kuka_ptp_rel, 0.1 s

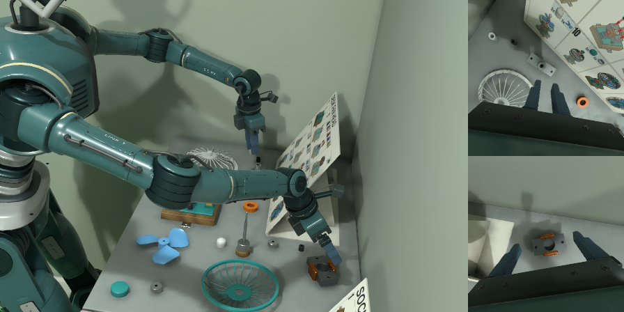R joints 76 29 -94 60 -115 45 -145, 688 -207 91, 54 7 -84, 14 -99 1, 103. L joints 77 37 -87 75 -107 77 -125, 584 239 112, 17 5 -98, 25 -97 0, 22. Torso joints 443. Base. Camera 273 -1269 882, 15 87 -46, 99 -13 8

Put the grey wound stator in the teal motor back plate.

R: PTP_REL {A1 -1.03, A2 -0.85, A3 -0.16, A4 -1.67, A5 -0.10, A6 -1.21, A7 -0.34}
